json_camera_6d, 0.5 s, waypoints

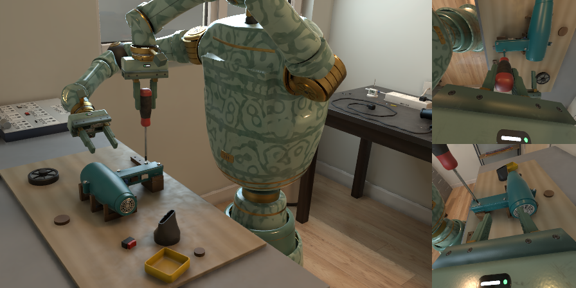R -312 5 1203, 54 68 -50, -78 19 -59, 56. L -185 -104 1137, -5 93 37, -93 10 -36, 29. Base. Camera 586, 4 -93 -37
{"right": {"position": [-0.312, 0.005, 1.203], "rotation": [0.306, -0.708, -0.636, -0.783, 0.193, -0.591], "gripper": 0.056}, "left": {"position": [-0.185, -0.104, 1.137], "rotation": [0.368, 0.364, -0.856, -0.929, 0.096, -0.358], "gripper": 0.029}, "base": [0.000, 0.000, 0.000]}

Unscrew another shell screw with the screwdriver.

{"right": {"position": [-0.312, 0.005, 1.203], "rotation": [0.306, -0.708, -0.637, -0.783, 0.193, -0.591], "gripper": 0.056}, "left": {"position": [-0.185, -0.104, 1.137], "rotation": [0.074, 0.373, -0.925, -0.996, -0.010, -0.083], "gripper": 0.001}, "base": [0.000, 0.000, 0.000]}
